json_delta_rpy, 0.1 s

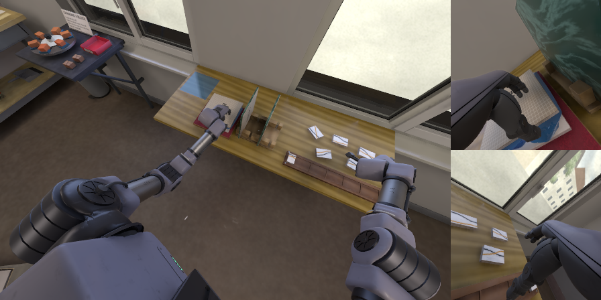R 806 -288 150, 24 -27 -93, 88 -34 32, 96, tips 15 -12 123, 26 105 124, 5 106 125, -16 106 122, -40 102 103. L 600 419 61, 18 5 -98, -94 -29 -19, 73, tips 15 -3 124, 25 -92 125, 5 -91 126, -11 -40 66, -27 -38 59. Base. Camera 204 42 797, 31 29 -91, 68 -73 0

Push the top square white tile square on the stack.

{"left": {"position": {"x": 0.1, "y": 0.0, "z": 1.7}, "grip": 0.78}}
